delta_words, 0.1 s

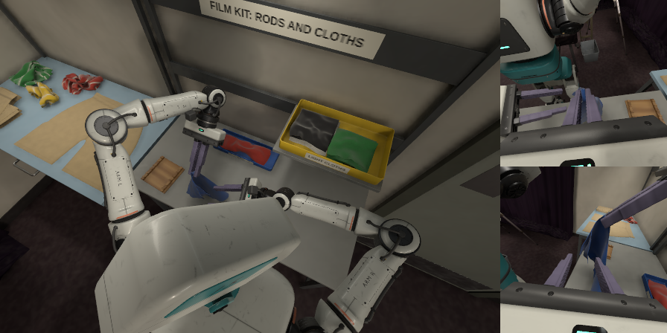R -133 759 305, -88 42 20, 22 1 97, 56. L -196 681 366, -31 71 -64, -90 0 44, 11. Base. Camera 973, -1 87 49, 100 1 0

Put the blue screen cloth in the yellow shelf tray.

R left 8 away 2 tipaway 0 L right 0 close 5 B500500500
